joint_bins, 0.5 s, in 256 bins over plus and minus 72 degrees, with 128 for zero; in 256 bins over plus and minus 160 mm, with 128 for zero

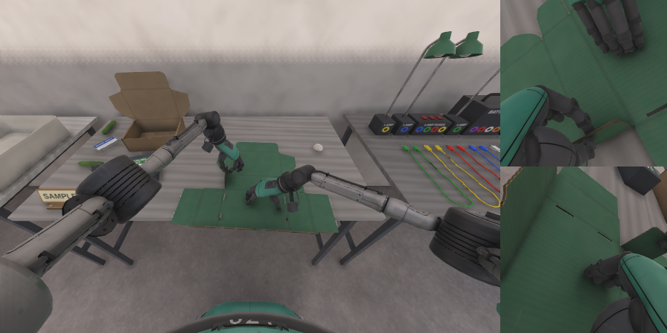R joints 51 37 -74 86 81 -44 -39, 459 -52 796, 2 1 -100, 25 97 2, 96, tips 15 -12 123, 21 106 124, 4 107 125, -13 107 122, -28 104 102. L joints 66 5 -49 33 61 -79 -71, 593 103 855, 0 34 -94, -3 94 34, 20, tips 19 -49 121, 24 -61 123, 4 -106 125, -12 -107 122, -28 -102 104. Torso joints 318. Base. Head 0 43. Camera 104 -1 1376, 69 0 -72, 0 -100 0

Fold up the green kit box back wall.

128 128 128 128 128 128 128 255 128 128 128 128 128 128 128 128 128 128 128 128 128 128 128 120 141 124 158 131 122 142 13 128 128 128 128 128 128 128 128 128 128 128 128 128 128 128 128 128 128 128 128 128
